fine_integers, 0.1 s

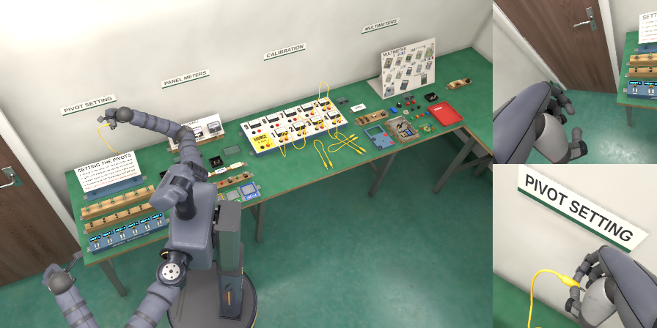R 545 -531 344, 30 3 -95, 57 -81 15, 0, tips 18 36 105, 19 56 107, 6 45 63, -10 42 56, -22 41 51. L 468 246 372, -8 -19 -98, -93 38 0, 11, tips 17 -28 106, 17 -65 107, 6 -43 74, -10 -40 66, -21 -39 60. Base. Camera -222 745 1851, 4 -59 -80, -100 -10 2
54539,-53092,34440,28875,9535,4621,0,1756,3635,10496,1896,5566,10740,632,4499,6280,-984,4222,5621,-2163,4131,5114,46812,24556,37154,16555,-24601,1731,1137,1712,-2793,10620,1746,-6530,10748,645,-4330,7409,-980,-4009,6608,-2131,-3897,5963,0,0,0

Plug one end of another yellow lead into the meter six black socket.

56715,-52029,39109,27891,11282,5403,10,2070,5543,9283,2282,3668,9335,631,4449,6344,-997,4210,5629,-2092,4047,5176,46813,24593,37175,16541,-24596,1748,1137,1712,-2793,10620,1746,-6530,10748,645,-4330,7409,-981,-4009,6608,-2131,-3897,5963,5,0,2
